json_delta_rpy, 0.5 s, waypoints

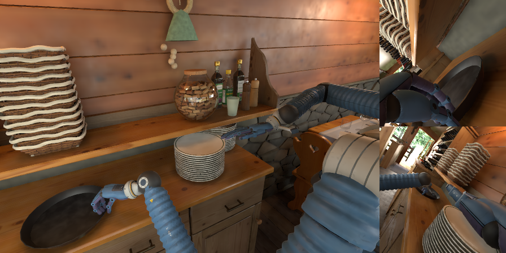R 406 200 1133, 0 44 -90, 42 82 40, 31, tips 62 120 84, 27 161 111, 4 172 118, -18 163 112. L 533 803 987, 22 45 -87, -40 -77 -50, 7, tips 15 -27 145, 23 -49 142, 6 -51 141, -10 -54 137. Camera -116 731 1558, 83 -40 -39, -45 -89 -4

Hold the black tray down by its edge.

{"right": {"thumb": {"thumb_x": 0.1, "thumb_y": 0.3, "thumb_z": 0.2}, "index": {"index_x": 0.0, "index_y": 0.5, "index_z": -0.5}, "middle": {"middle_x": 0.2, "middle_y": -0.1, "middle_z": 0.4}, "ring": {"ring_x": 0.4, "ring_y": 0.4, "ring_z": -0.1}}, "left": {"position": {"x": -13.1, "y": -34.1, "z": 0.8}, "rotation": {"roll": -0.1, "pitch": 0.0, "yaw": 0.0}, "grip": 0.00, "thumb": {"thumb_x": 1.1, "thumb_y": -17.5, "thumb_z": -1.0}, "index": {"index_x": -2.2, "index_y": 11.0, "index_z": -4.0}, "middle": {"middle_x": -1.1, "middle_y": 7.0, "middle_z": -1.9}, "ring": {"ring_x": 0.0, "ring_y": 2.4, "ring_z": -0.9}}}
